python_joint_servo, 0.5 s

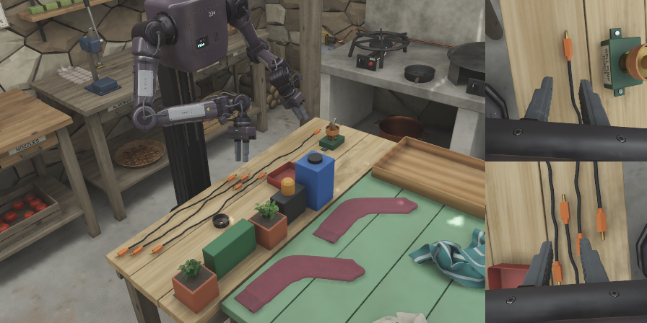R joints 15 31 -55 110 15 -103 134, 421 -159 95, 25 -39 -89, -96 4 -29, 30. L joints -8 32 -21 119 -29 -88 140, 416 239 96, 34 30 -89, 93 -22 29, 30. Torso joints 830. Base. Camera 1422 -1171 1014, -59 60 -55, 74 67 -7
right.servo_j([0.257, 0.538, -0.967, 1.918, 0.268, -1.798, 2.337])
right.gripper.move(0.030)
left.servo_j([-0.137, 0.566, -0.362, 2.071, -0.506, -1.540, 2.436])
left.gripper.move(0.030)
torso.move(0.830)
base.move(0.000, 0.000, 0.000)

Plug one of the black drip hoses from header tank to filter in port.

right.servo_j([0.155, 0.449, -0.759, 1.755, 0.252, -1.706, 2.109])
right.gripper.move(0.022)
left.servo_j([-0.012, 0.434, -0.325, 1.798, -0.463, -1.598, 2.390])
